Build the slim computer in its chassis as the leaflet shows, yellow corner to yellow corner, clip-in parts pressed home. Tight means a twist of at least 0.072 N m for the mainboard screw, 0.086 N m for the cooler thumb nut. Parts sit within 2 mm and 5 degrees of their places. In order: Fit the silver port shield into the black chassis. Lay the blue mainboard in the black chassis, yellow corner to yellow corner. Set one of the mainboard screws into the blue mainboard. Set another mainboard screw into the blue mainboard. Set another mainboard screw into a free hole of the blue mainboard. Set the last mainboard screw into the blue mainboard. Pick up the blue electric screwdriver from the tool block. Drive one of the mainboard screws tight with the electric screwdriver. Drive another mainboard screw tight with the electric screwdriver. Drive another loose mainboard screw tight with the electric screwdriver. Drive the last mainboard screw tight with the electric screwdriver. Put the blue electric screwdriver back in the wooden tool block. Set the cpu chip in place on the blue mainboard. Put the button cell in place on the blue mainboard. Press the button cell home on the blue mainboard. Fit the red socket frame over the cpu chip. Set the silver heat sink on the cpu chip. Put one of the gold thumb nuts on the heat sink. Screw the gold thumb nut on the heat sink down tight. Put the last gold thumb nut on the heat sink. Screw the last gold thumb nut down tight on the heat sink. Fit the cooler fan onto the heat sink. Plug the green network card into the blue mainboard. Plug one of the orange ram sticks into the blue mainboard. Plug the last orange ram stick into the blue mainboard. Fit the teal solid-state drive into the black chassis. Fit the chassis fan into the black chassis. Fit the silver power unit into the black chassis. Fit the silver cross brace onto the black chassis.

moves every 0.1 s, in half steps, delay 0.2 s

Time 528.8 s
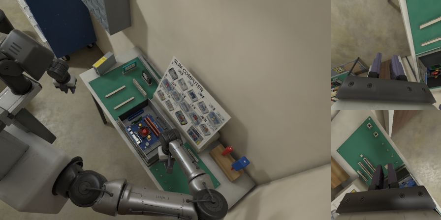C563 R523765308506591460401500485013e546689257 L392765404501600500600499503024e319683416

hold
R500500503
R500500506 B500500498
R499500511500498500500 B500500495
R499500514500496500500 B500500492
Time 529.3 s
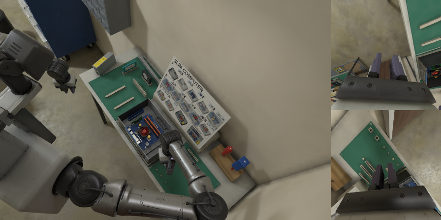C563 R523764307506590458401500486013e546689256 L392765405501600500600499503024e319683416

R497500521500496500500 B500500488
R497500527500494500500 B500500485
R496500532500492500500 B500500482
R496500535500492500500 B500500481
R495500536500492500500 B500500479
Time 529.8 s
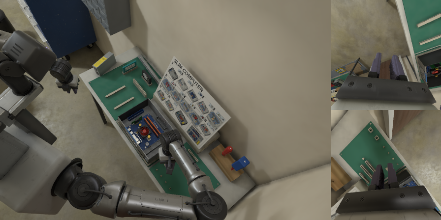C563 R523764307506590458401500487013e546689256 L396765405501600500600499500024e324683419

R493500538501492502500 B500500478
R494500539501490502500e505492546 B500500477
R494500539500490500500 B500500477
R496500538500492500500 B500500477
R495500536500492500500 B500500479
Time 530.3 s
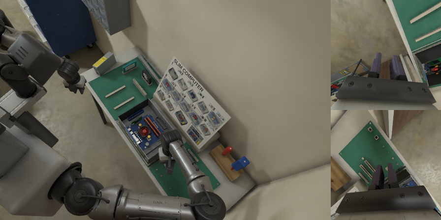C563 R523764307505591458401499486013e545688256 L404765404501600500600499493024e334683424

R495500534500492500500 B500500481
R497500530500494500500 B500500483
R497500524500494500500 B500500485
R497500518 B500500489
R498500513 B500500493
